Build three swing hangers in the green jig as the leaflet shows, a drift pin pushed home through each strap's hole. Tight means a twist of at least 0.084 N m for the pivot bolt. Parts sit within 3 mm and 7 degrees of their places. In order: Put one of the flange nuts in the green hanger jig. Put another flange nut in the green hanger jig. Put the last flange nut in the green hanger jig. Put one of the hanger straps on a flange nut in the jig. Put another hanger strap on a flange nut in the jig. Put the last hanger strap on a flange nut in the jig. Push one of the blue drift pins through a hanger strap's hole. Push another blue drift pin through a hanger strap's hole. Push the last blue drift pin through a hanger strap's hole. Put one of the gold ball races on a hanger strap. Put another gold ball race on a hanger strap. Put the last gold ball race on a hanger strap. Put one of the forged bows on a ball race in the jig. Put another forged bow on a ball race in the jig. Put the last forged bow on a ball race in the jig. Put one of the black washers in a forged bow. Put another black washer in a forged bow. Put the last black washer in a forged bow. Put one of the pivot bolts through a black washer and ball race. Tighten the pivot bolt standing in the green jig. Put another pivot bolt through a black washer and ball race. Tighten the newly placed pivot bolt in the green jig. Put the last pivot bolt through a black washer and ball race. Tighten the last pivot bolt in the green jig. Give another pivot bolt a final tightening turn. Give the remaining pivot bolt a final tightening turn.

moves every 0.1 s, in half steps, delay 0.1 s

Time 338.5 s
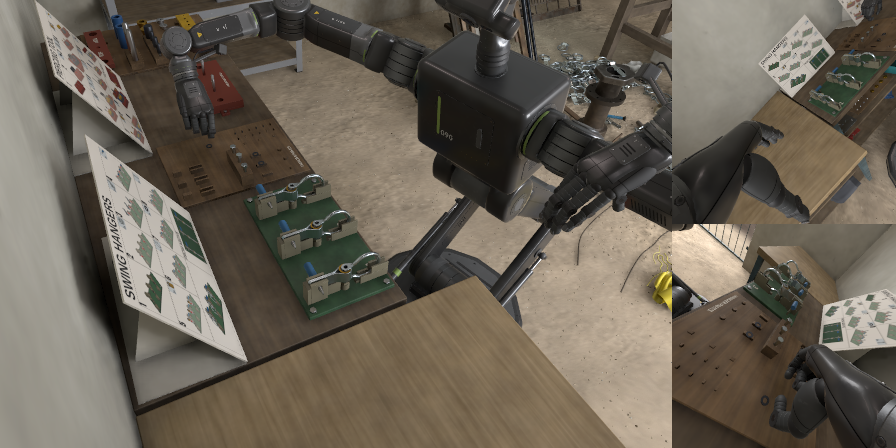C545 R425704534500600499545499411014t517526607i517567608m507543574r490541566l479539560e478652591 L597637398500600500598500521096t515512623i521394624m504394625r487393622l472396602e666651399

hold
hold
hold
hold
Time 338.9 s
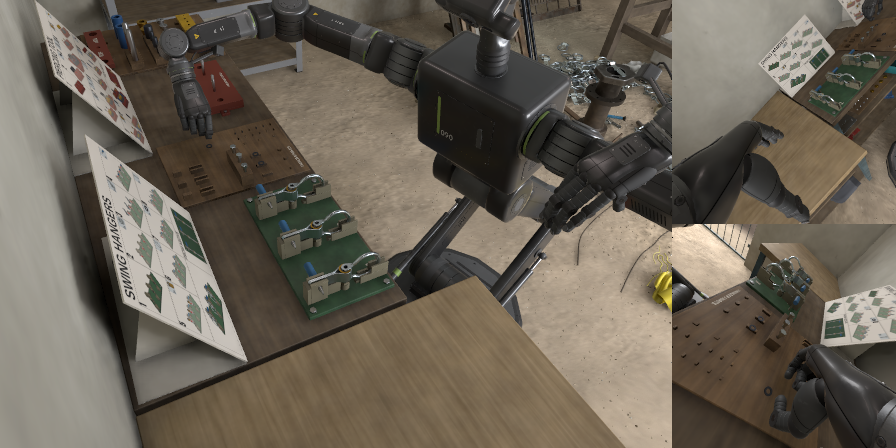C545 R423705536500600500545500411014t517526607i517567608m507543574r490541566l479539560e477652589 L597637398500600500598500521096t515512623i521394624m504394625r487393622l472396602e666651399

R500498498
R500498496
hold
hold
hold
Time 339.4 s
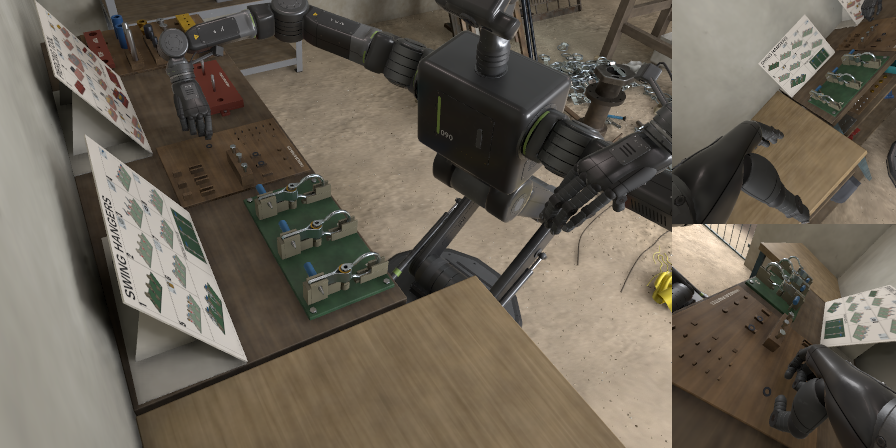C545 R423705535500600500545500411014t517526607i517567608m507543574r490541566l479539560e477652589 L597637398500600500598500521096t515512623i521394624m504394625r487393622l472396602e666651399

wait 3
R504516502
R506536503
R506544503
R504536502
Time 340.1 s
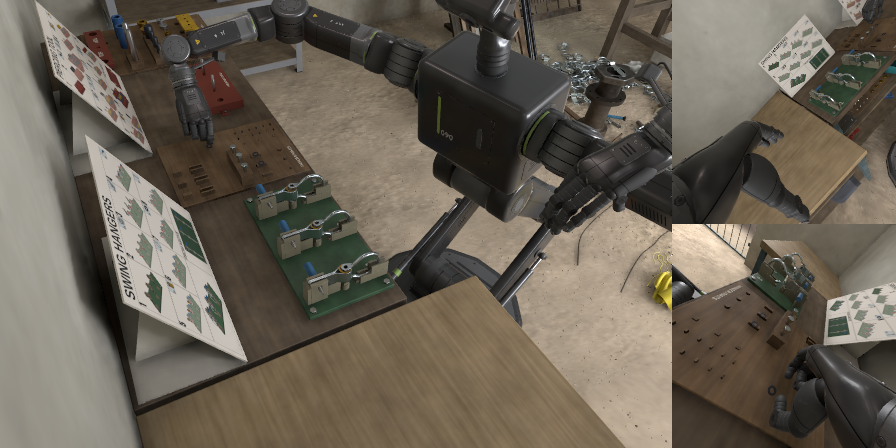C545 R424710536500600500545500411014t517526607i517567608m507543574r490541566l479539560e477653589 L597637398500600500598500521096t515512623i521394624m504394625r487393622l472396602e666651399

R504528502
R504522502
R502512500
hold
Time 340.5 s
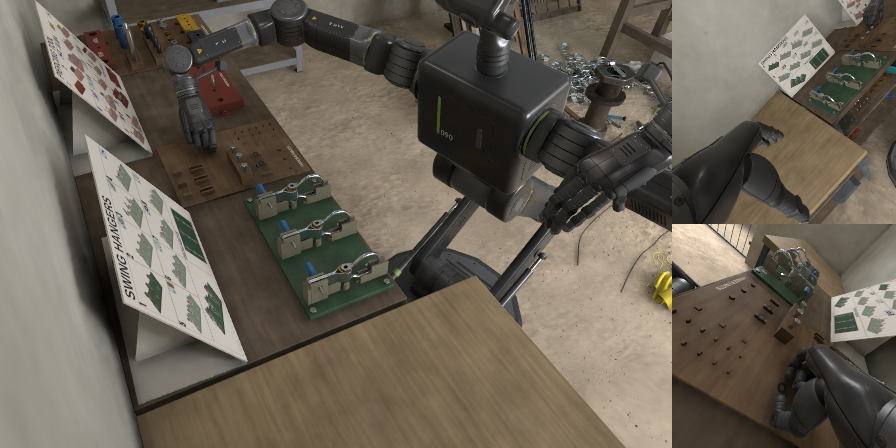C545 R424716536500600500545500411014t517526607i517567608m507543574r490541566l479539560e477655590 L597637398500600500598500521096t515512623i521394624m504394625r487393622l472396602e666651399

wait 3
Rt500503500i500498501
Rt500505500i500495501
Ri500495500
Rt500503500i501495500
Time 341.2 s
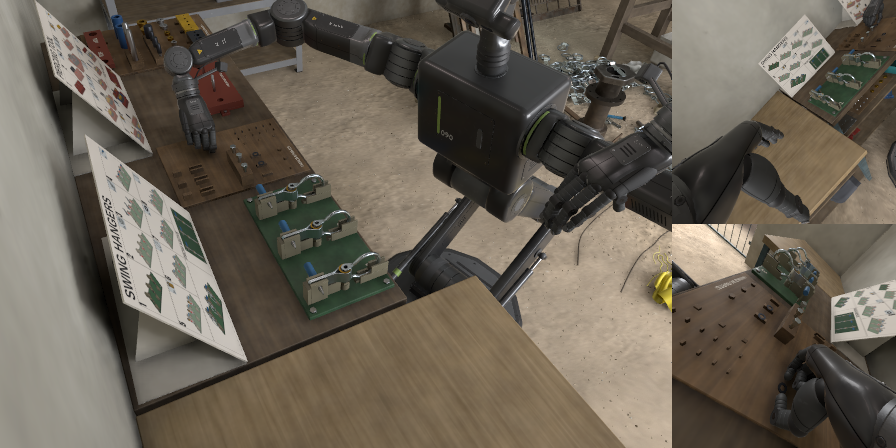C545 R424716535500600500545500411009t518529607i518564608m507543574r490541566l479539560e477655590 L597637398500600500598500521096t515512623i521394624m504394625r487393622l472396602e666651399

Rt500502500i501495500
Ri501495500
Rt500502500i500495500
Rt500503500i500495500
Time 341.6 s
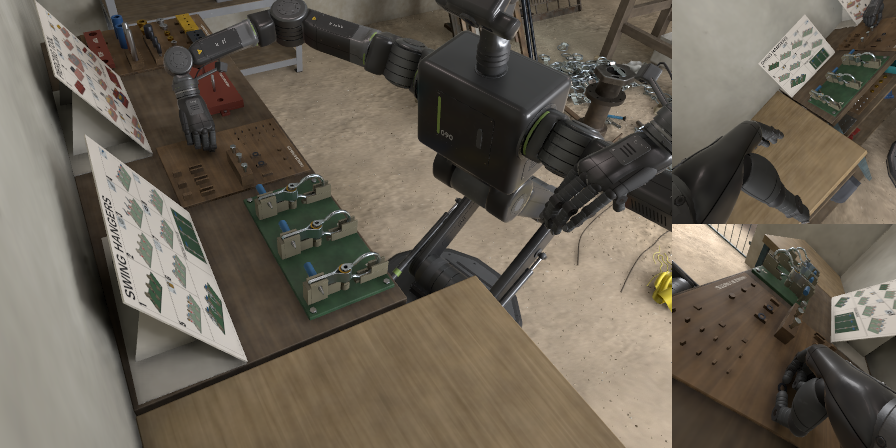C545 R424716536500600500545500411004t518532607i519558608m507543574r490541566l479539560e477655590 L597637398500600500598500521096t515512623i521394624m504394625r487393622l472396602e666651399

Rt500500499i499500500
Rt500502498i500498498m500500499r500500499l500500499
Rt501503498i501497498m500500497r500500497l500500497
hold
